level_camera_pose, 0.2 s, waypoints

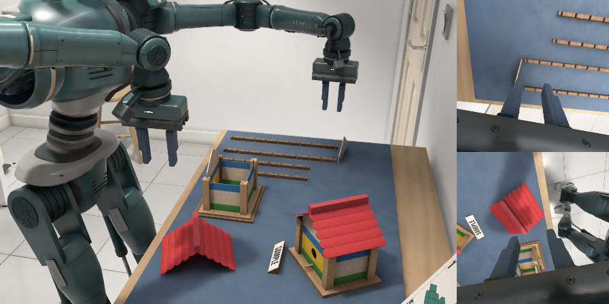R -131 430 859, 2 100 9, -97 0 23, 40. L 271 494 1287, 0 100 0, -94 0 33, 27. Base. Camera 1513, 0 44 90, 100 1 0
R467607465502600509403500523040 L568624572500600500406500533027 B500500500

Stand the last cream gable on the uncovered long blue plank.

R467608465 L576628577500600500406500535027
